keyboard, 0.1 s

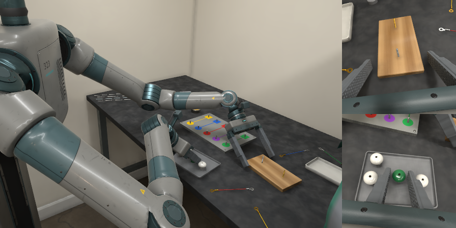R 99 592 857, 53 72 45, 65 0 -76, 38. L 349 593 859, 39 64 -66, -86 0 -50, 125. Base. Camera 617, 1 43 90, 100 -3 0

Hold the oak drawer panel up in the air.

-
